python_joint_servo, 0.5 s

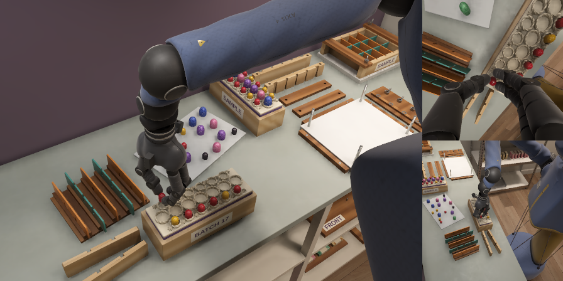R joints 121 2 -103 109 -68 25 -32, 566 206 138, 0 0 -100, -63 -78 0, 6, tips 0 -16 177, 15 10 177, -15 16 179. Torso joints 593. Camera -24 235 866, 70 -16 -69, -18 -98 4
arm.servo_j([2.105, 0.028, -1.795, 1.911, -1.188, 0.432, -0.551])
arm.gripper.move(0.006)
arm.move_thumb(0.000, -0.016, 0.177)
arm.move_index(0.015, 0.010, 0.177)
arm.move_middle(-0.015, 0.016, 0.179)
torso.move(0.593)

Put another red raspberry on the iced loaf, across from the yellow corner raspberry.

arm.servo_j([2.097, 0.026, -1.817, 1.917, -1.168, 0.416, -0.548])
arm.gripper.move(0.000)
arm.move_thumb(0.000, -0.013, 0.176)
arm.move_middle(-0.015, 0.012, 0.178)
